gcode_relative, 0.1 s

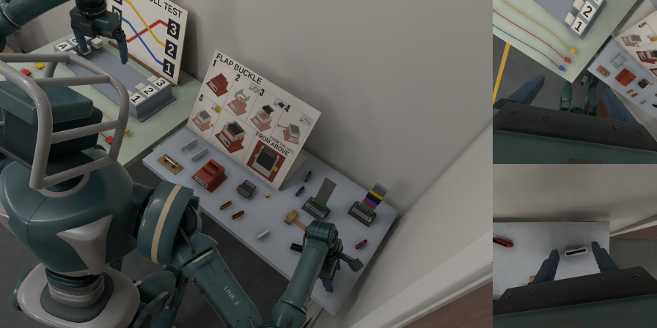R 160 -637 30, -8 -42 -91, -99 17 1, 62. L 433 145 362, 0 0 -100, 0 -100 0, 110. Base. Camera -277 -399 1011, 60 9 -80, 28 -95 11

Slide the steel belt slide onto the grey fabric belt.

T1 G91 G1 X-0.2 Y-0.1 Z-2.7
